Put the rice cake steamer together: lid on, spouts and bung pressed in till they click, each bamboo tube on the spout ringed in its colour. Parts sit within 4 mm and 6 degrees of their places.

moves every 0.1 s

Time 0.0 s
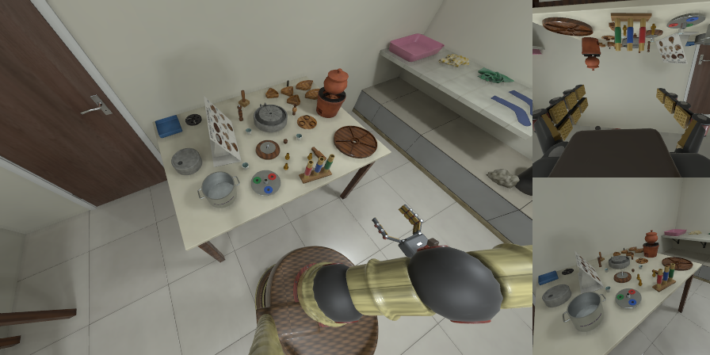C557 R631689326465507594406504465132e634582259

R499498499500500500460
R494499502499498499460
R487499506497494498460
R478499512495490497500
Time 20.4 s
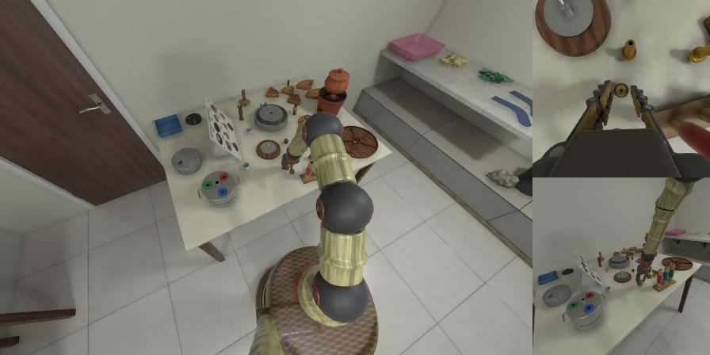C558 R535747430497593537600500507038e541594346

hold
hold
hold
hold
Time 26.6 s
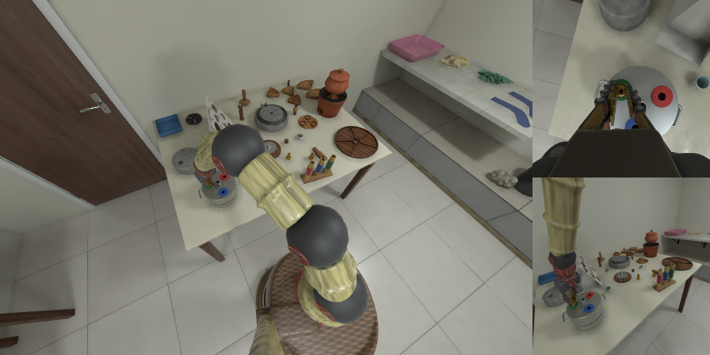C558 R421717382474593526571500570019e489574313

R502504499
R502504498
R502503498
R502506498
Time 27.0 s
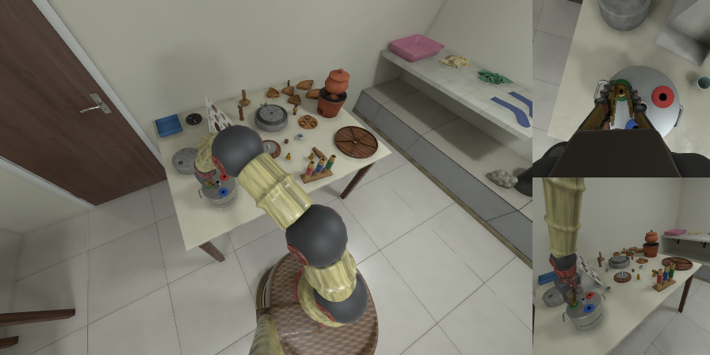C558 R420718382474593527571500570018e488575313

R503508497
R503511497
R503513497
R504515497
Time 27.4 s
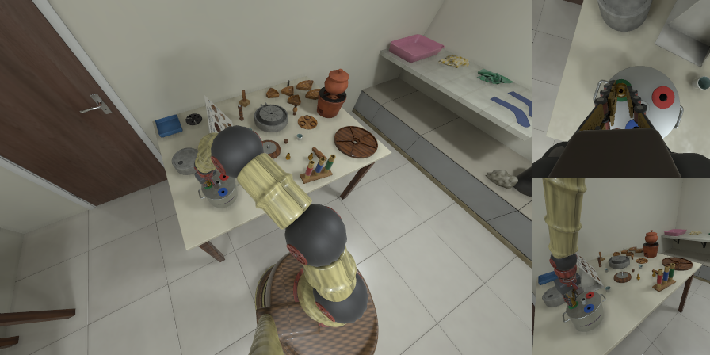C558 R419719383474592527571500570018e487576314

R504517496
R504519496
R504522496
R504524496
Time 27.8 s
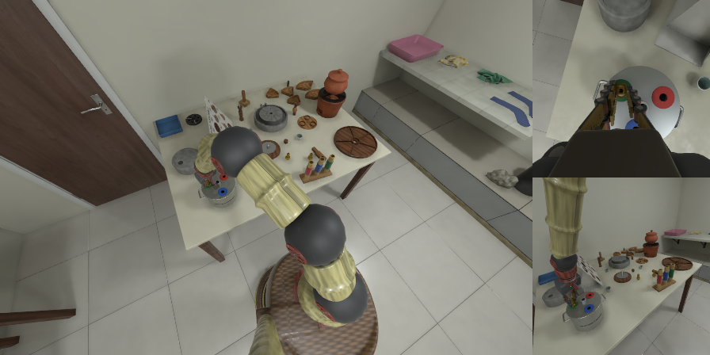C557 R419719384473592528571500570018e486577316

R500499500500500500500
hold
hold
hold
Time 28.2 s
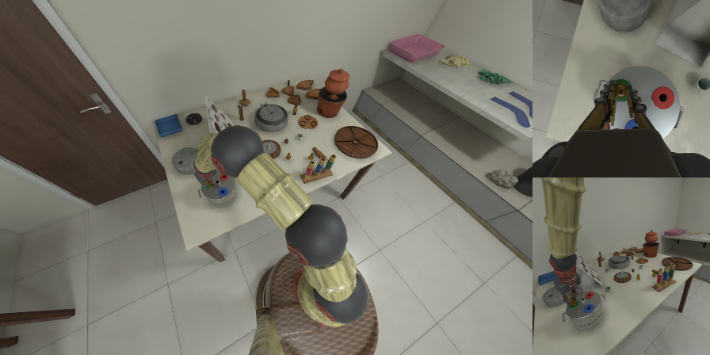C558 R420718382474592528571499570018e488576313

hold
hold
R502497498
hold
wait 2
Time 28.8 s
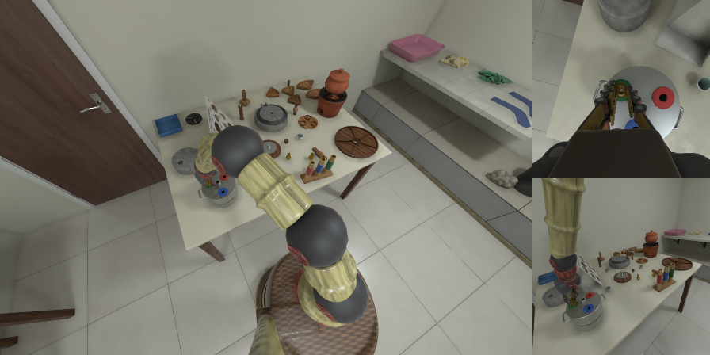C558 R420718382474592528571499570018e489575313

R501497499500500500514
hold
hold
hold
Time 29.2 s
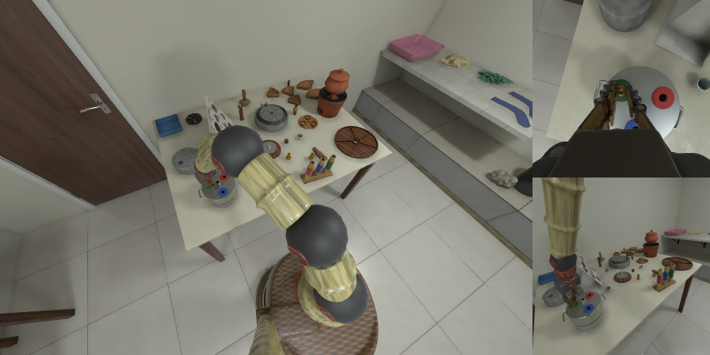C558 R420718382474592527571499570020e488575313

hold
R502499499
hold
hold
hold
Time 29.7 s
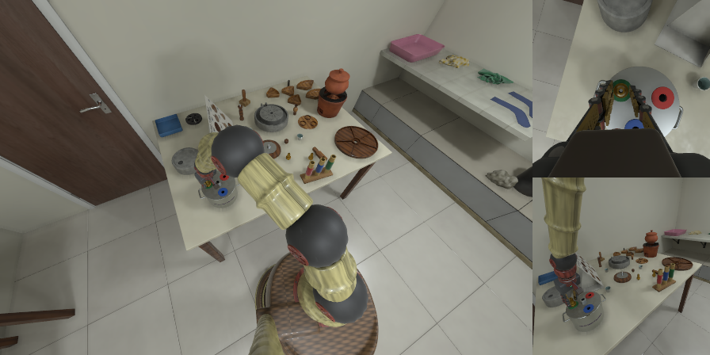C558 R420718382474592528571499570033e488575313

R501488499500500500514
R501477499
R501470499
R504474500
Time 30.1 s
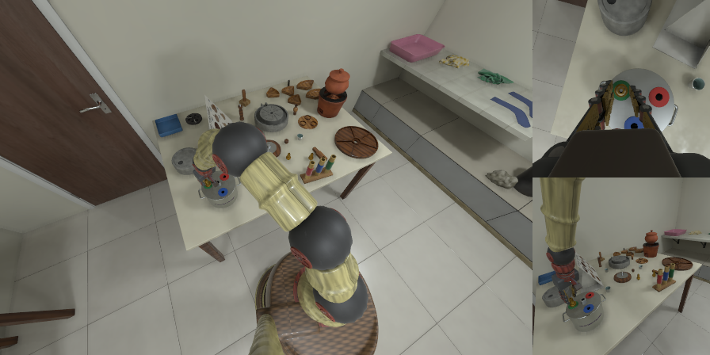C558 R420713382474592528571499570033e491571310

R512481506500502500500
R522491512500504500500
R534497518500506500500
R543498524500508500500
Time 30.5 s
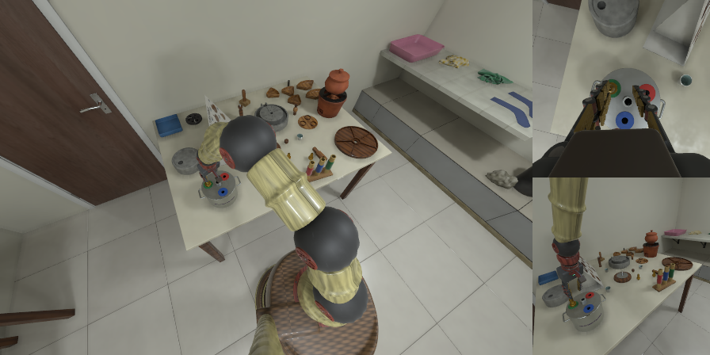C558 R429707387475592529575499566047e496567312

R547497526500508501500
R548498526500509500500
R549500526500509500500
R548501526501509500500
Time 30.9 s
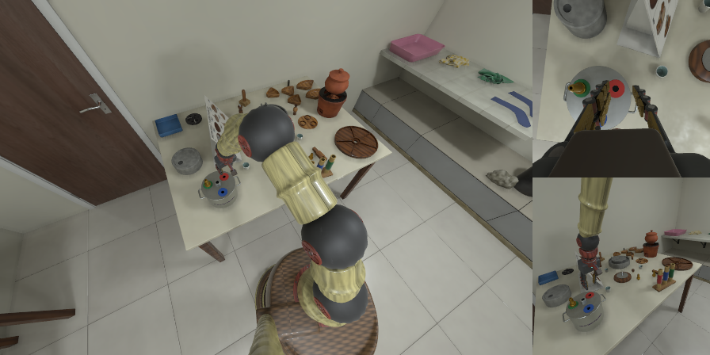C558 R445707397478592531582500558047e504566316

R548502526501509500500
R548501526500509499500
R548501527500509499500
R548502527500509500500
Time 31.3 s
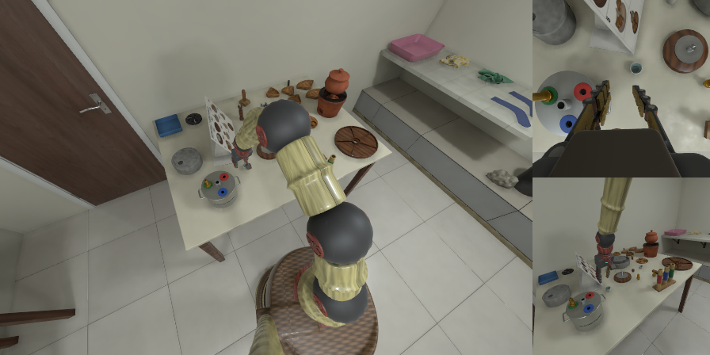C558 R465708408482592534588500547047e513567322

R549503526500509500500
R549503526501509500500
R548503526501509500500
R548504526501509499500
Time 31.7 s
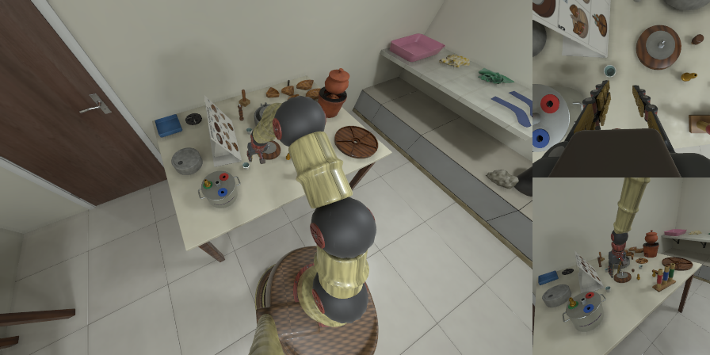C558 R487711421486592536594501534047e521570328

R548505526500509499500
R548507526500508500500
R548507527501508500500
R548508526501508500500
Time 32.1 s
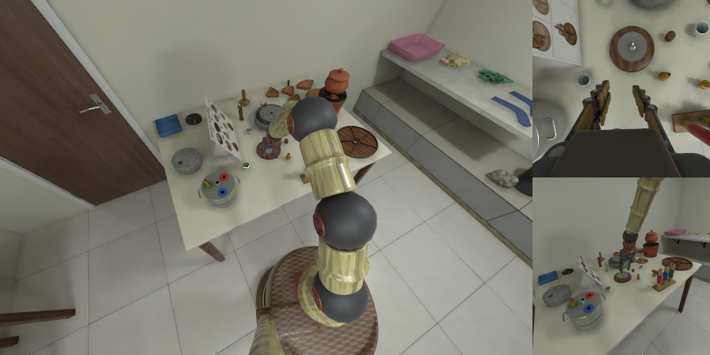C558 R507714432491592537598501522047e530574334

R547509525501508500500
R546511525500508500500
R545515524500507499500
R544519524501507499500
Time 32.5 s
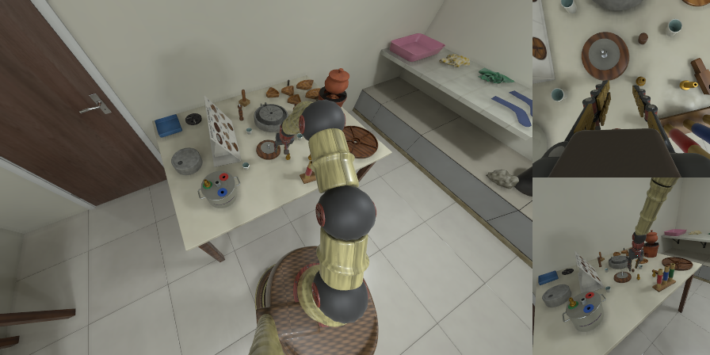C558 R526720444495592538599501511047e538582342

R537523520501506500500
R529526515501505500500
R518525508
R508520502
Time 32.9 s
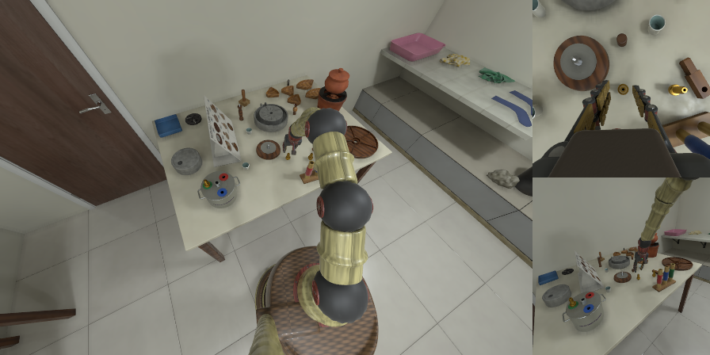C558 R538731450497592538600501505047e543593347

R501509500
hold
hold
R500499498
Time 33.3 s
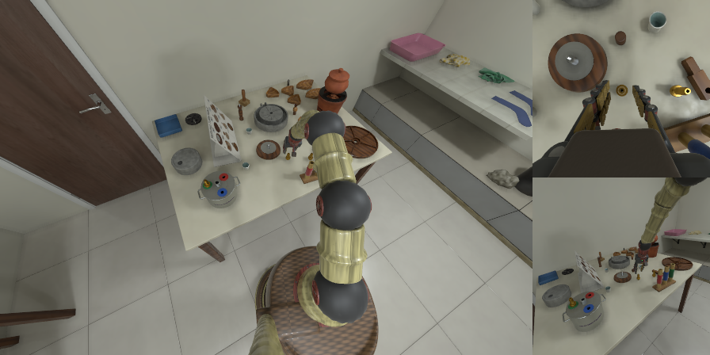C558 R538733451498592539600501505047e544595348

hold
hold
hold
R500499498
